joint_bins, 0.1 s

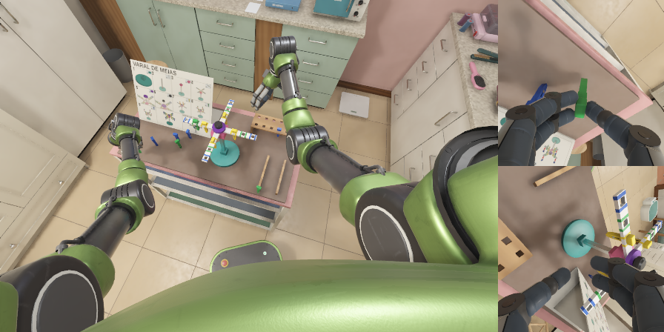R joints 4 42 64 1 -97 -128, 681 -183 269, -25 54 -80, -51 62 59, 23, tips 0 -20 145, 12 19 146, -12 19 146. L joints 10 33 51 -42 -69 -79, 706 395 108, 29 2 -96, -8 100 0, 8, tips 0 12 145, 12 -12 146, -12 -13 147. Torso joints 750. Base. Camera 98 -13 934, 43 -10 -90, -22 -98 0

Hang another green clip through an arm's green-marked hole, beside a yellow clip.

128 128 128 128 128 128 46 128 128 128 128 128 128 128 128 128 123 122 147 128 125 126 0 128 128 128 128 128 128 128 128 128 128 128 128 128
